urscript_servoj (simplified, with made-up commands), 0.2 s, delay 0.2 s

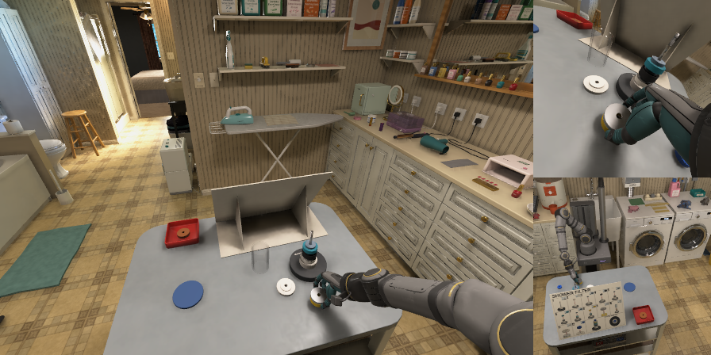R joints 101 33 67 134 29 15 -62, 397 -101 889, 0 34 -94, 100 -1 0, 26, tips 13 13 105, 13 67 105, 5 36 56. Torso joints 541. Base. Camera 27 138 1537, 84 -19 -51, -22 -98 0
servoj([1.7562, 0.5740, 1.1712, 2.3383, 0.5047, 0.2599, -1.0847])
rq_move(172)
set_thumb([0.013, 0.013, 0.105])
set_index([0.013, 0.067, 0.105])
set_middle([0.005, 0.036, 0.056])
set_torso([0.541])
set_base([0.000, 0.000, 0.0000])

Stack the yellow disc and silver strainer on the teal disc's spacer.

servoj([1.9015, 0.3628, 1.3647, 2.2606, 0.5775, 0.4728, -0.9711])
rq_move(220)
set_thumb([0.014, 0.018, 0.103])
set_index([0.013, 0.062, 0.105])
set_middle([0.005, 0.036, 0.057])
set_base([0.000, 0.000, 0.0002])
